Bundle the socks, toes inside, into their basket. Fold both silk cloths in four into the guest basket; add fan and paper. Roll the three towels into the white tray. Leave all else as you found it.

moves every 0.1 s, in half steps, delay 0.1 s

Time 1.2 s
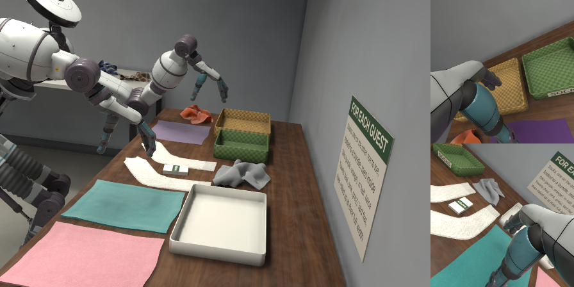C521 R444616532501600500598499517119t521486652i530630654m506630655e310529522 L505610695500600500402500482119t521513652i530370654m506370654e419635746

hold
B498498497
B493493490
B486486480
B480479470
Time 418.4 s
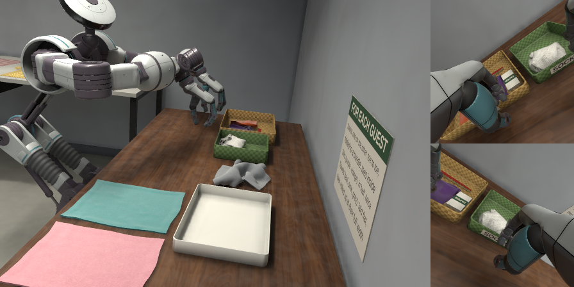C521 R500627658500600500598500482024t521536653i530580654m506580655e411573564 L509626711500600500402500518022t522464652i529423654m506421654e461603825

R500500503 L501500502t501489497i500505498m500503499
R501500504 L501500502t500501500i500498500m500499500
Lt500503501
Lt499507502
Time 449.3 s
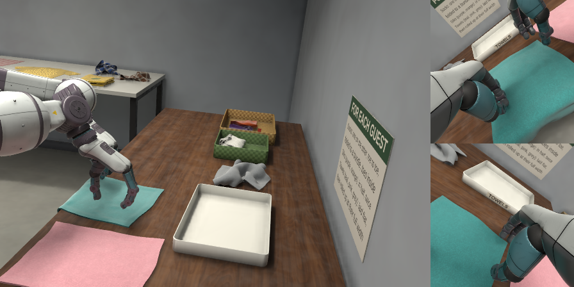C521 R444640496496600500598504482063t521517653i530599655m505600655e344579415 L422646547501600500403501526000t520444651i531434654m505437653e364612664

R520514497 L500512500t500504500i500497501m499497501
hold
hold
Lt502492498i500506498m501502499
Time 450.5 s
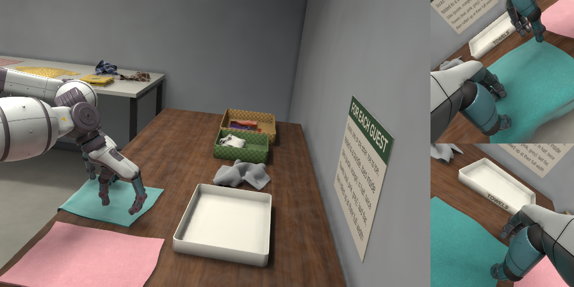C521 R448642496496600501598504481062t521517653i530599655m505600655e345580416 L422648547500600500403500526056t520481653i531406656m504403656e363611664

Lt501502500i499495499
Lt501500500
hold
hold
Lt500499501i500501500m501500500
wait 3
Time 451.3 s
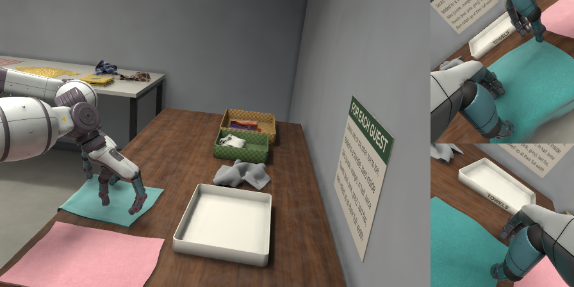C521 R448642496496600501598504481062t521517653i530599655m505600655e345580416 L422648547500600500403500526062t521484654i530401655m506401655e363611664

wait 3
L500490500
L502478499
L502470499
L502472499
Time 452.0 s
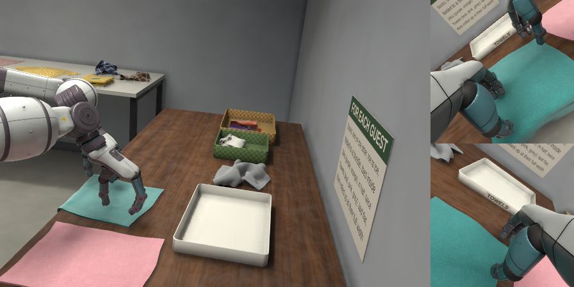C521 R448642496496600501598504481062t521517653i530599655m505600655e345580416 L422645547500600500404500526062t521484654i530401655m506401655e364610664

L500472500
L506474501
L528480497
L551488494
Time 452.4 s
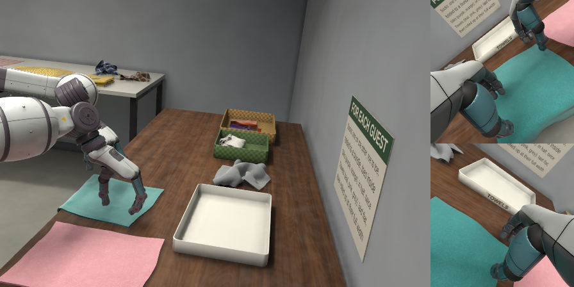C521 R448642496496600501598504481062t521517653i530599655m505600655e345580416 L424639547500600500403500526062t521484654i530401655m506401655e365608663

L564492491
L566492490
L564492491e521490474
L564492491e519488475
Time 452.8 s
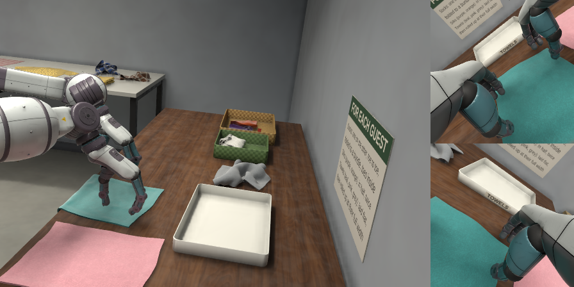C521 R448642496496600501598504481062t521517653i530599655m505600655e345580416 L437638545499600500404499526062t521484654i530401655m506401655e369607657

L564500491500498500500e520494470
L563510490e517498469
L560518489500498503500
L563518490
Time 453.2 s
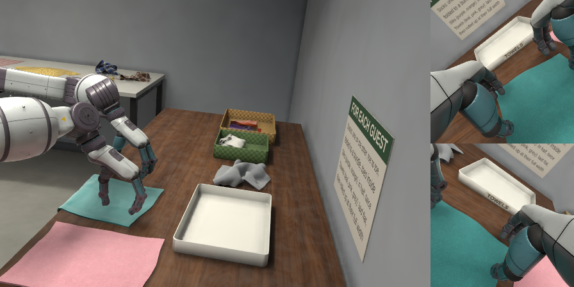C521 R448642496496600501598504481062t521517653i530599655m505600655e345580416 L448639543498600500403498526062t521484654i530401655m506401655e372606652

L563516490501498502500
L558516491501498502500
L535510493
hold
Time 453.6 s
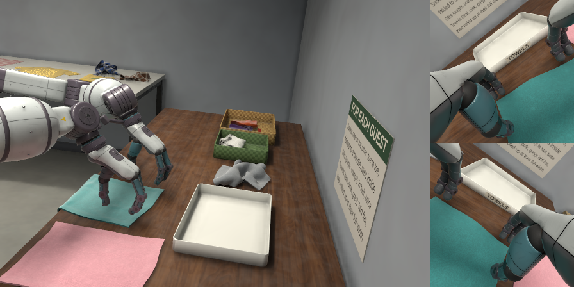C521 R448642496496600501598504481062t521517653i530599655m505600655e345580416 L461642541495600501403495524062t521483654i530401655m506401655e376606643

L500500500
hold
R500502500 L500502500
R503512498 L503512498
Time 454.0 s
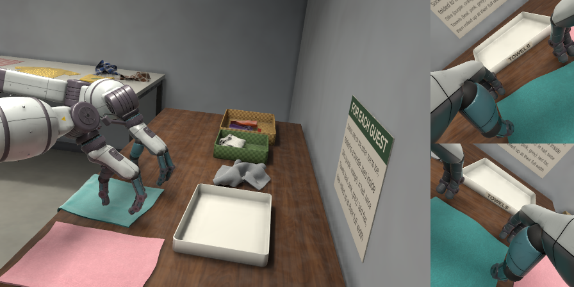C521 R448642496496600501598504481062t521517653i530599655m505600655e345580416 L461642541496600501403496524062t521483654i530401655m506401655e376607643

R504522499499502498500 L506524495500498500500
R506528501 L510530493499498498500
R506526501499502498500 L508528494500498497500
R504516499500502500500 L506518498
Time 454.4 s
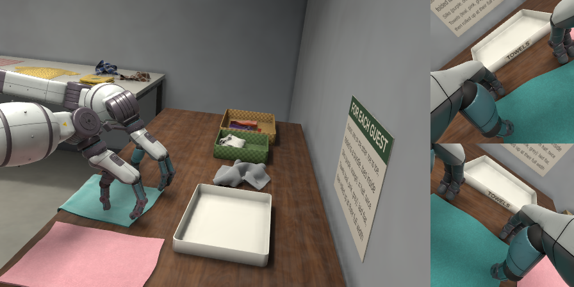C521 R449647496497600500598503480062t521517653i530599655m505600655e345583416 L462647540497600501403497523062t521483654i530401655m506401655e376609642

R502506499
hold
hold
R500506500 L500506500e500496503
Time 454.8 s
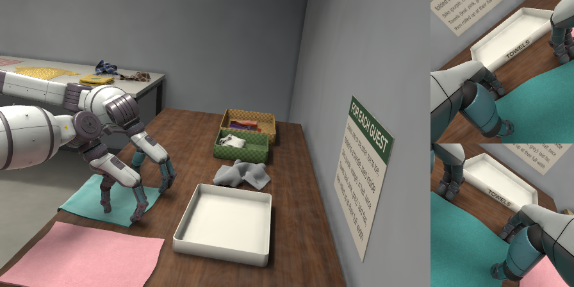C521 R449648496497600501598503479062t521517653i530599655m505600655e345583417 L463648540497600501403497523062t521483654i530401655m506401655e376610641

R500512500 L500512500
R500514500 L500516500
R500512500e500500500 L500514500
R500508500e500498500 L500510500
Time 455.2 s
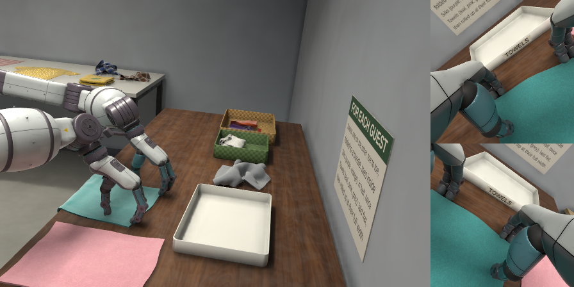C521 R449650496497600500598503479062t521517653i530599655m505600655e345584417 L463651540497600501403497523062t521483654i530401655m506401655e376610642

Re500498500
R500504500
Rm501499500
R500504500t500501500i500498500m500498500 Lt500498500i500502500m500502500
Rt500505500i500495500m500494500 Lt500495500i500505500m500506500
Rt500508500i500491500m500491500 Lt500492500i500509500m500509500
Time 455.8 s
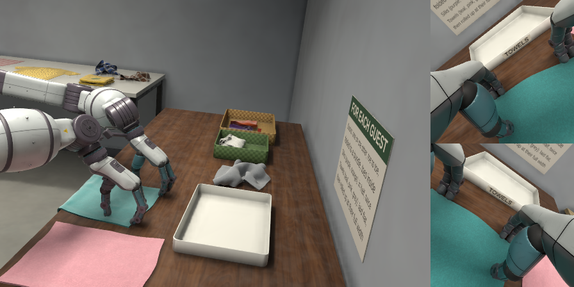C521 R449650496497600500598503479062t521517654i530599655m506599655e345584417 L463651540497600501403497523062t521483654i530401655m506401655e376610642

Rt500511500i500489500m500489500 Lt500489500i500511500m500511500
Rt500511500i500488500m500489500 Lt500489500i500512500m500511500
Rt500509500i500494500m500494500 Lt500490500i500506500m500506500
Rt500504500i500495500m500496500 Lt500496500i500505500m500504500
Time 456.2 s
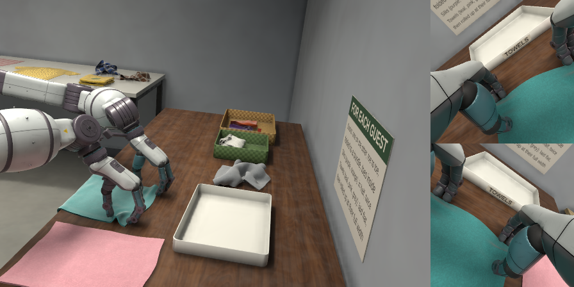C521 R449650496497600501598503479041t521527654i530588655m506588655e345584417 L463651540497600501403497523041t521474654i530412655m506413655e376610642

Rt500500499m500499500 Lt500499499
Rt500505499i500494499m500497499 Lt501494498i500506499m500504499
Rt501510498i500491498m500495499 Lt501489497i499508498m500505498
Rt501512498i500491498 Lt501489498i499508498m500504499
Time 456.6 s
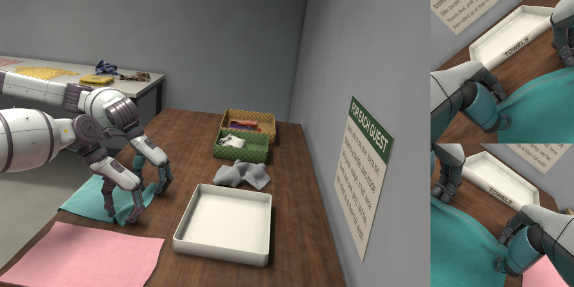C521 R449650496497600501598503479030t521532653i530581655m506583654e345584417 L462651540497600501403497523029t521468653i530418654m506418654e376610642

Rm500496499 Li500504499
Rt500503500i500498500m500498500 Lt500499500
Rt499498500 Lt500502501i500499501
Rt499497501i500501501 Lt500503501
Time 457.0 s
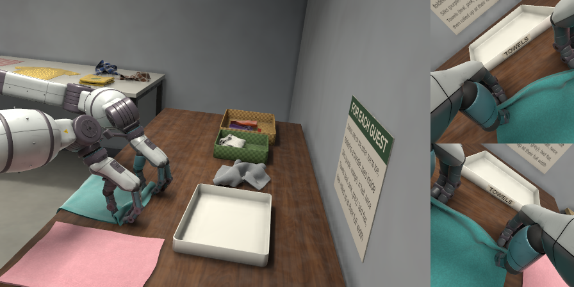C521 R449651496497600501598503479016t522540652i530574653m506578654e346584417 L463651540497600501403497523019t522461652i530423654m506421654e376610642

Lt499503501i500499501
Rt500497501 Lm500501501
Lt500502501
hold
Ri500501501
Lm500501500
Rt500498501 Lt500501500
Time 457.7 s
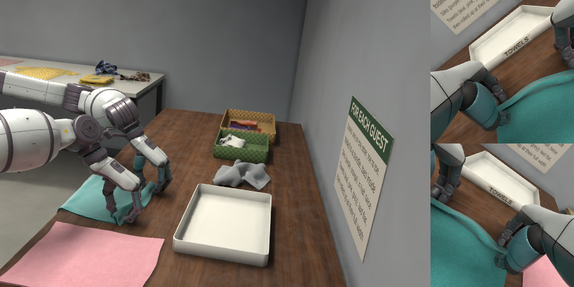C521 R449651496497600501598503479019t522538653i530575654m506578654e346584417 L463651540497600501403497523020t522462653i530423654m506422655e376610642

Ri500501500m500499501
hold
Rt499500500
Rt500501500i500499500m500499500
Rt500505499i500497499m500498499 Lt500497500i500503500m500501500
Rt501509498i500494499m500496499 Lt500493499i500506499m500503499
Rt501513497i500492498m500495499 Lt501489498i500508498m500504499
